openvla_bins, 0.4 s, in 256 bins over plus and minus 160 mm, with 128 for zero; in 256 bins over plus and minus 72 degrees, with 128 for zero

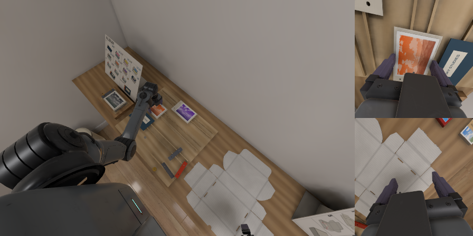R 310 535 567, 33 35 88, 15 90 -42, 94. L -159 -80 949, -3 43 90, -70 64 -32, 94. Base. Head 47 66. Camera 867, 0 -41 -91

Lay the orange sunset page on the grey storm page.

128 128 128 128 128 128 255 127 129 129 130 130 127 255 128 128 128 128 128
